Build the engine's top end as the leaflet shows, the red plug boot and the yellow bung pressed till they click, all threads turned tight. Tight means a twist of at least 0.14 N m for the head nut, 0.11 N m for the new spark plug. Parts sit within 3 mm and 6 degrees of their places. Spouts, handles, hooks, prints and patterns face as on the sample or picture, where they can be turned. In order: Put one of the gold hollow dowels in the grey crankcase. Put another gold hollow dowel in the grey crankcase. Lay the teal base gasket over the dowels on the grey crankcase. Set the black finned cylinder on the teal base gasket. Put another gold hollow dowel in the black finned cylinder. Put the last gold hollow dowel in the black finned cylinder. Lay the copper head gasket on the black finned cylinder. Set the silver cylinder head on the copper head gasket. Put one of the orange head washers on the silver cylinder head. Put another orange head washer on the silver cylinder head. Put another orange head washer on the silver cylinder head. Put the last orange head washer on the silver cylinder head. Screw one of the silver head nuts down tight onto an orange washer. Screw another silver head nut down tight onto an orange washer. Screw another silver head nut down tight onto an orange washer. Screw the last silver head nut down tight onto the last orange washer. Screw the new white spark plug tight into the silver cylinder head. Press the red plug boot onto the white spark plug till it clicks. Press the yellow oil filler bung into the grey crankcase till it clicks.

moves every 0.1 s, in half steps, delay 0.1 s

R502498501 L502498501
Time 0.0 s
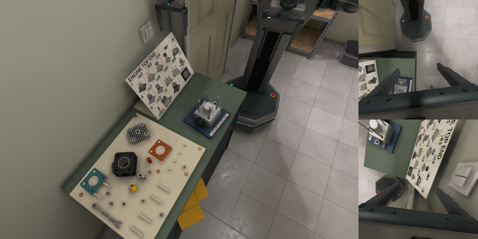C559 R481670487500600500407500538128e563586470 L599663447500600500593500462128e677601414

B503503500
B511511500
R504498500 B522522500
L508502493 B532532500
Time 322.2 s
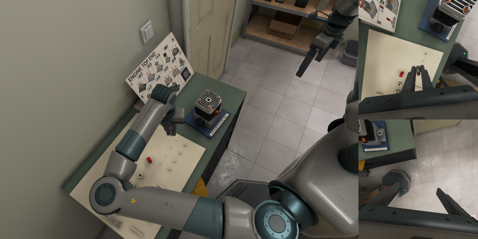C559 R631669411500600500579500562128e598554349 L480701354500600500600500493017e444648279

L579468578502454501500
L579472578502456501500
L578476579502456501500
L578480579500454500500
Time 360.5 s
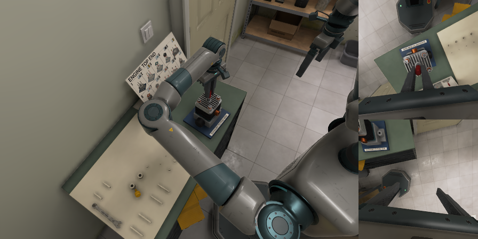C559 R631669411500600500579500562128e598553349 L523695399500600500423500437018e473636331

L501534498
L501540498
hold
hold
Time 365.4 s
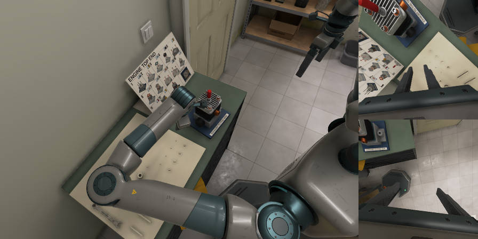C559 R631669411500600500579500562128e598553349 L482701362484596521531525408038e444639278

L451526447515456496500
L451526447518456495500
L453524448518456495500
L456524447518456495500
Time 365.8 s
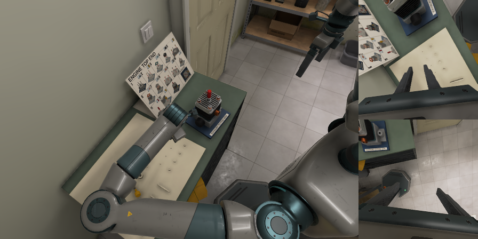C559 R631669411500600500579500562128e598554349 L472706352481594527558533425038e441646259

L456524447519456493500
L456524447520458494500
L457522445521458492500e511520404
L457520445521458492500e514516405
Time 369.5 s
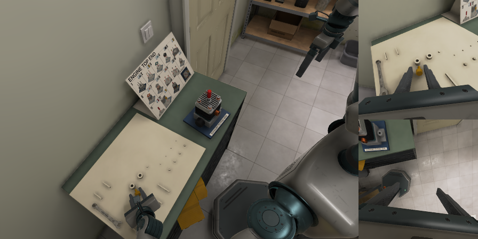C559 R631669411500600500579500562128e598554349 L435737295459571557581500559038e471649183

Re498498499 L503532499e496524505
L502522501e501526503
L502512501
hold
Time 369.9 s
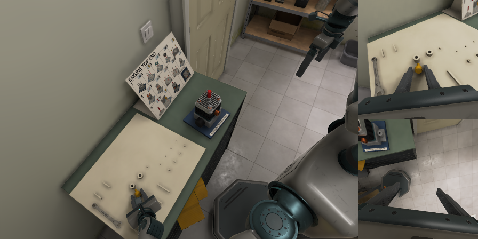C559 R631669411500600500579500562128e598554349 L435742295459571557581500558038e470652183

L503500499
hold
hold
L503498499500500500462
hold
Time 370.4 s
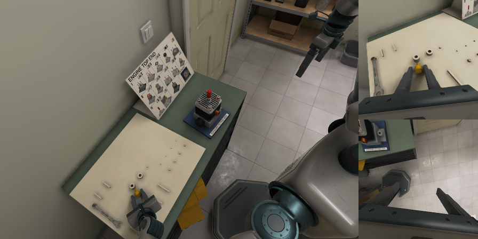C559 R631669411500600500579500562128e598554350 L435743295459571557581500558038e470653183

hold
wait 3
L503488499
L503472499
L507446508497502501500
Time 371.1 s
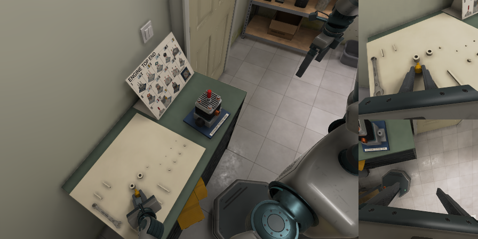C559 R631669411500600500579500562128e598554350 L435742295459571557581500558024e471653182

L516424523493506506500
L527412547485510509500
L539418575475516511500
L549430595468520512500
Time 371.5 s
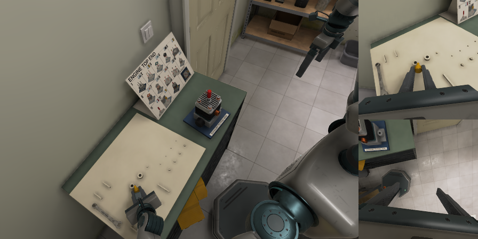C559 R631669411500600500579500562128e598554350 L438730300459573555583506555024e468651185

L556444604463524514500
L557454607461524513500e396494666
L557458607461526513500e403482684
Re499500502 L561458607462526511500e420470696
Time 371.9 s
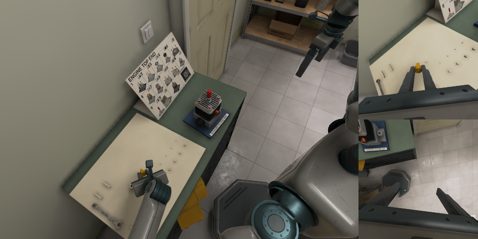C559 R631669411500600500579500562128e598554350 L446721316460580545588521542024e455652204

L565458604462526511500e436460704
L570458602463526509500e456454708
L575458600464528508500e476450704
L584458595464528506500e495446700
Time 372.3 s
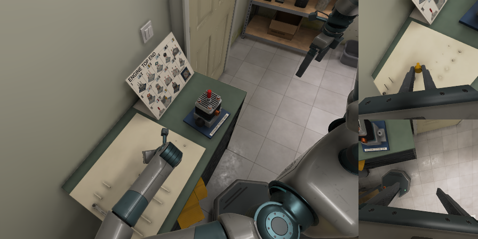C559 R631669411500600500579500562128e598553350 L458713337461587531592535518024e442643248

L590458591464528506500e511444694
L595456587465528504500e529442689
L601458583466526502500e540448678
L605458578467526500500e552450666
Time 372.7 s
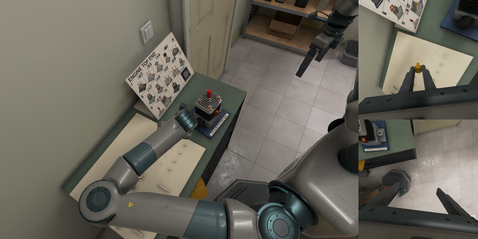C559 R631669411500600500579500562128e598554349 L471707351462590519592539497024e443636273

L609460574469526501500e562454658
L611460570470526499500e570458646
L613460565472524498500
L614460563472524498500e586464629
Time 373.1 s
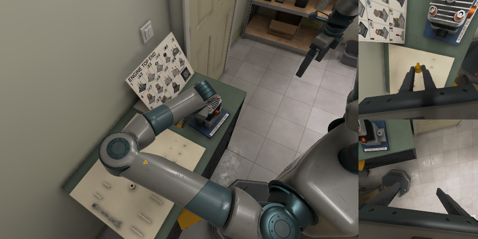C559 R631669411500600500579500562128e598553349 L489700364463593507589537475024e454627301

L618462560473524497500e599446620
L619462558473524497500e605448611
L619460558474524495500e615442600
L616462559474524495500e620452594
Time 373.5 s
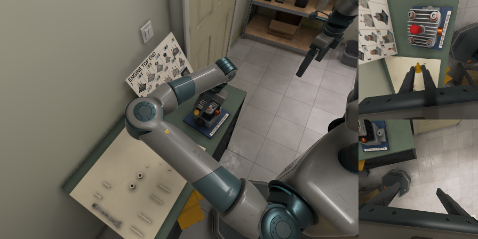C559 R631669411500600500579500562128e598553349 L510694375465593495585530456024e470618323

L613466565472524494500e624464589
L602476575473524492500e630478587
L587488588475522493500e629502585
L566504600477522492500e621530581
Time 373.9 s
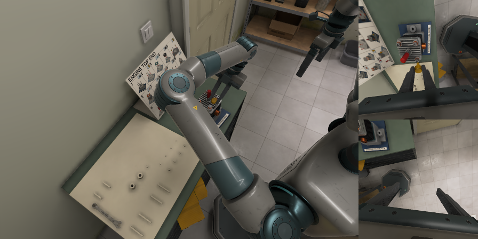C559 R631670411500600500579500562128e598553349 L529688387467593484578518440024e492611339

L544522610479520493500e617558577
L523544609483518494500
L507568595486514496500
L495592568493510497500
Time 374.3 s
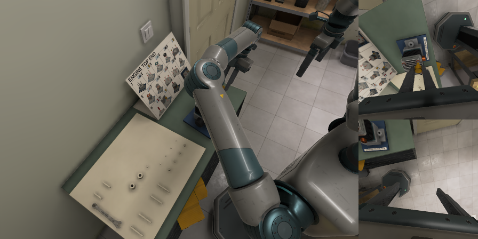C559 R631670411500600500579500562128e598554349 L539691406469591474571504430024e514618353

L486614535496506498500
L480624511500504500500
L478622495
L480602491
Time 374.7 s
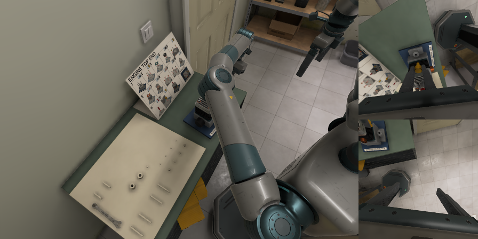C559 R631670411500600500579500562128e598554349 L538712415469590471567500426024e521637360

L487576490
L492546490
L497522492
L498506495
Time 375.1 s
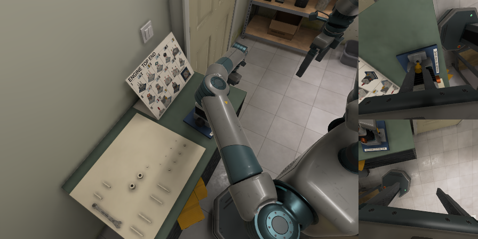C559 R631670411500600500579500562128e598554349 L536725414468590471567500426024e519643359

hold
hold
hold
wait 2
L498498495
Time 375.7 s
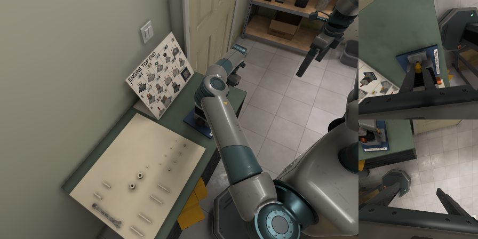C559 R631670411500600500579500562128e598554349 L536725414469591471567500426024e519643359

hold
hold
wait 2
L500502496
L498508495
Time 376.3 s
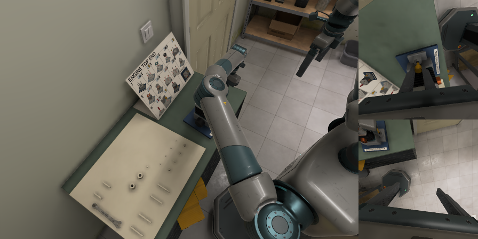C559 R631670411500600500579500562128e598554349 L535725414469591471567500426024e519643359

L498512495
L497512497
L499512497
L499510497
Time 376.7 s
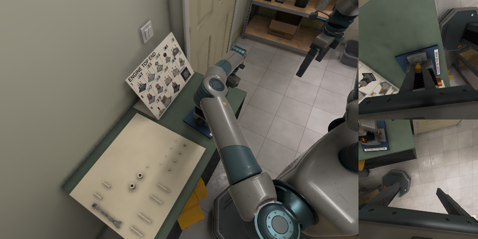C559 R631670411500600500579500562128e598554349 L535728413469591471567500426024e519644359

hold
L500504496
hold
hold
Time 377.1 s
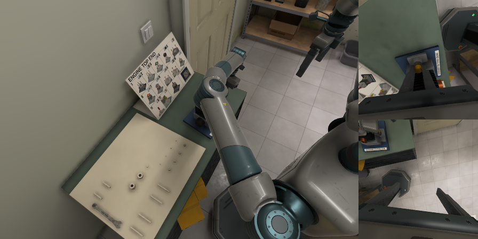C559 R631670411500600500579500562128e598554349 L535729414468591472567500426024e519645359

hold
L500506496
L500516496
L500524496
L500526496
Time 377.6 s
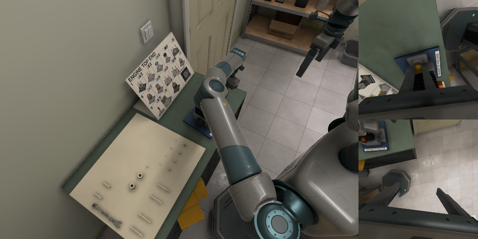C559 R631670411500600500579500562128e598554349 L535731414469591472567500426024e519646360

L498524495
L498522495
L496528494
L496532494
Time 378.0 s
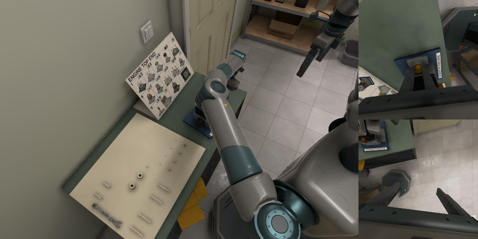C559 R632669411500600500579500562128e598553349 L535733414467590472567501426024e520648360

hold
hold
L496524494
L496518494
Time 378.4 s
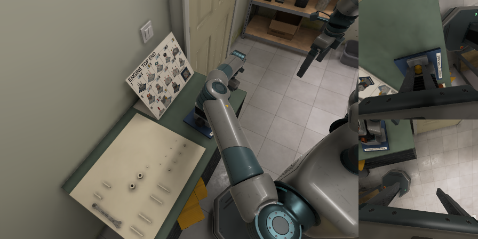C559 R632670411500600500579500562128e598554349 L535733414467590472567501426025e521649360

L498512495
L498508495
L498506495
hold
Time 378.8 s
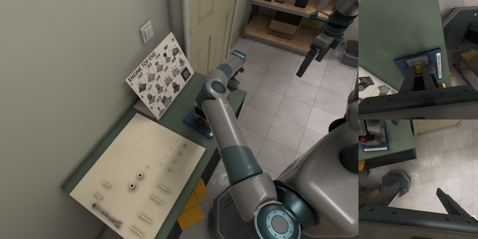C559 R631670411500600500579500562128e598554349 L535733414468590472567501426025e520648360

hold
L498502495
L500500496
L500496496
L500494496
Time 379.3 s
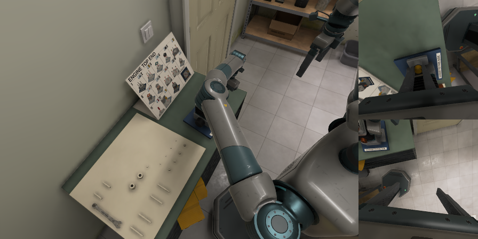C559 R631670411500600500579500562128e598554349 L535733414468590472567501426024e520648360

hold
hold
L500494496498500499516
hold
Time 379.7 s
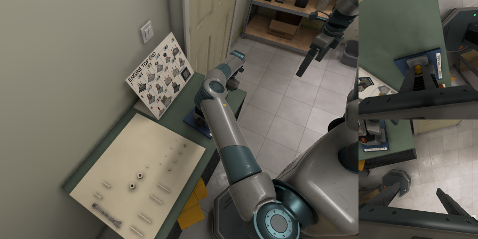C559 R631670411500600500579500562128e598554349 L535733414468591472567501426024e519648360

hold
hold
L501500498
hold
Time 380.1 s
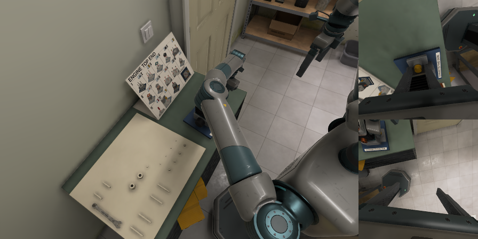C559 R631669411500600500579500562128e598554349 L535733413469590471567500426040e520648360

L501490498
L503476499
L509450504
L514420508503500499500
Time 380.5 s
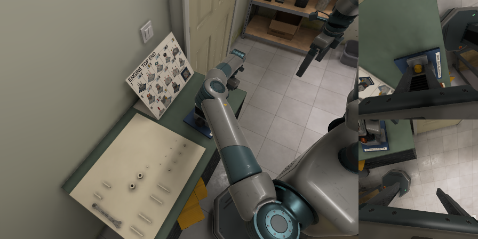C559 R631670411500600500579500562128e598554349 L536732414469590471567500426040e520647360

L520394514504500495500
L523380513509500491500
L526376512513500486500
L527376512516500483500
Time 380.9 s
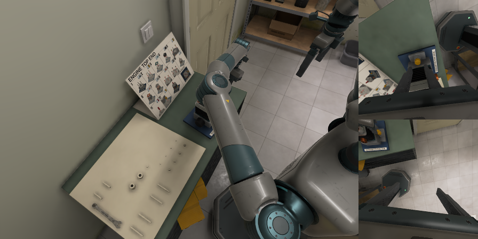C559 R631670411500600500579500562128e598554349 L539716416471592473567500426040e521637359

L527378512517500481500
L527380512518500480500
L525396509515500482500
L519420506510500487500
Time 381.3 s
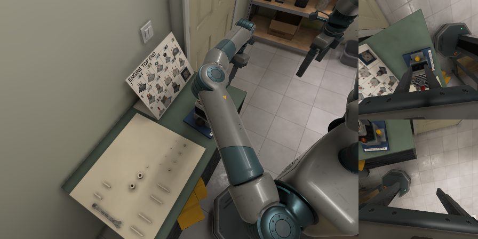C559 R631670411500600500579500562128e598554349 L544694419481597483567501426040e516624356

L513452501506500492500
L506476501
hold
hold
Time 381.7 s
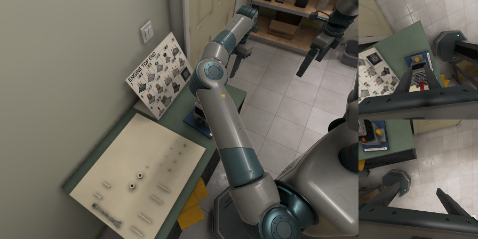C559 R631670411500600500579500562128e598554349 L546683420487598488567500426040e514619353

hold
hold
hold
hold
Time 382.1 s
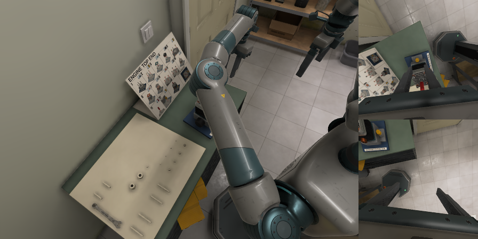C559 R631670411500600500579500562128e598554349 L546683421487598488567500426040e514619353

hold
hold
hold
hold
